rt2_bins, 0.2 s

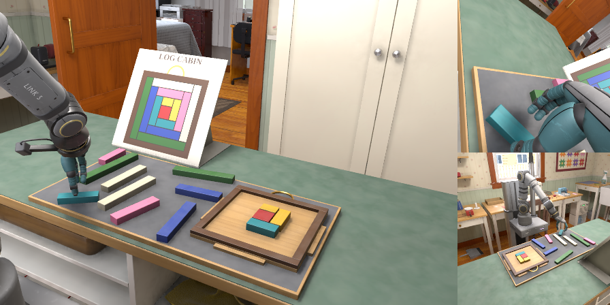R 376 154 53, -1 -1 -100, 78 62 -1, 41, tips 13 12 105, 17 66 105, 3 66 105. Base. Camera -163 -468 466, 82 40 -39, 45 -89 4

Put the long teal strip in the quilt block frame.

0 128 128 118 128 128 128 154 128 128 128 128 128 128 128 128 128 128 128 128
